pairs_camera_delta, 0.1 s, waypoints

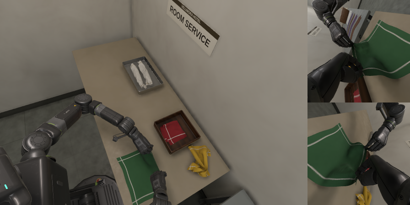R 35 427 864, 32 33 89, -44 -78 45, 0, tips 13 49 120, 18 53 125, 4 55 125, -12 49 122, -28 51 110. L -44 282 955, 35 38 85, -44 -74 51, 0, tips 18 -47 121, 23 -59 126, 4 -52 123, -12 -51 121, -27 -53 110. Base. Camera 1875, 8 -56 -82

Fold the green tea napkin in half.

R: position x=-45 y=+12 z=-20 rotation rx=+4.1 ry=+7.2 rz=-4.3 thumb thumb_x=+6 thumb_y=+18 thumb_z=-10 index index_x=+2 index_y=-17 index_z=-7 middle middle_x=+1 middle_y=-9 middle_z=-4 ring ring_x=+0 ring_y=+0 ring_z=+0 little little_x=+0 little_y=+0 little_z=+0 | L: position x=-46 y=+12 z=-20 rotation rx=+4.5 ry=+7.1 rz=-4.6 thumb thumb_x=+1 thumb_y=-21 thumb_z=-11 index index_x=-3 index_y=+19 index_z=-8 middle middle_x=+0 middle_y=+5 middle_z=-2 ring ring_x=+0 ring_y=-1 ring_z=+0 little little_x=+0 little_y=-1 little_z=+0 | base forward=+0 left=+0 turn_left=+0.0
